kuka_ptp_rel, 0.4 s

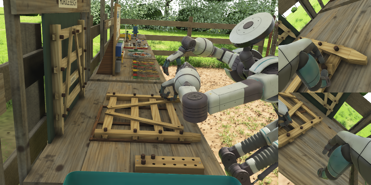R joints 144 100 -90 135 84 -72 27, 528 -424 159, -1 0 -100, 98 17 -1, 52, tips 21 22 153, 30 94 155, 5 94 155. L joints 113 25 -80 127 48 -85 65, 586 -134 40, 2 -1 -100, -84 55 -3, 12, tips 24 -35 133, 26 -81 135, 9 -54 92. Torso joints 273. Base. Camera 834 1540 588, -3 -96 -29, -100 2 5

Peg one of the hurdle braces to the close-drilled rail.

R: PTP_REL {A1 -0.03, A2 -0.09, A3 -0.01, A4 0.07, A5 -0.10, A6 -0.03, A7 0.15}
R: GRIP(51.7)
L: PTP_REL {A1 1.85, A2 7.26, A3 3.39, A4 2.60, A5 5.55, A6 1.57, A7 -4.09}
L: GRIP(12.0)
